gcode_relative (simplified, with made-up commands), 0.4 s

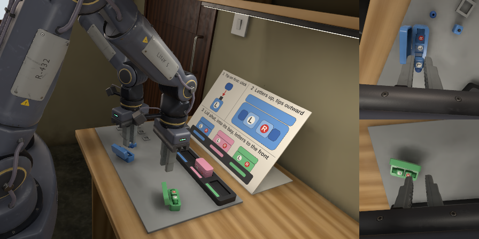R 437 -166 115, 0 0 -100, 0 100 0, 19. L 404 28 79, 0 0 -100, 93 37 0, 15. Base. Camera 131 -673 531, 49 76 -43, 87 -48 13

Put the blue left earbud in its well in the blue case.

T1 G91 G1 X0.0 Y0.0 Z0.0 A0.0 B-0.2 C-0.1 S19.2
T2 G91 G1 X-2.8 Y5.3 Z-8.1 A0.0 B0.0 C0.0 S9.7
